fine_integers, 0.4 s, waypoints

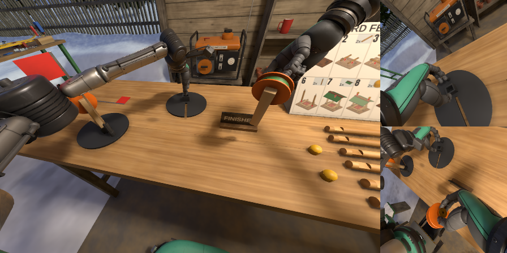R 503 -106 217, -83 44 -34, 51 36 -78, 18, tips 15 31 123, 23 65 125, 6 64 124, -10 43 56, -22 42 51. L 709 150 66, 0 0 -100, -98 -19 0, 37, tips 15 -21 124, 23 -73 125, 6 -73 125, -10 -40 66, -21 -39 60. Base. Head 11 30. Camera 215 18 356, 67 17 -72, 19 -98 -6
50271,-10628,21742,-12931,-14351,3249,1811,1481,3118,12332,2309,6488,12501,563,6370,12440,-1011,4340,5573,-2185,4204,5106,70934,15003,6622,24190,-20028,60,3720,1527,-2069,12446,2327,-7299,12525,606,-7279,12525,-985,-4026,6629,-2089,-3941,5956,0,0,0,1984,5165

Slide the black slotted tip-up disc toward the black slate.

52560,-9178,19839,-13825,-9857,492,340,1748,5710,11332,2102,4883,11900,563,5271,11939,-1025,4371,5550,-2137,4156,5174,70910,14979,6637,24191,-20030,57,3751,1462,-2082,12380,2325,-7319,12529,603,-7276,12493,-988,-4026,6630,-2060,-3943,5969,4,4,3,1964,5168
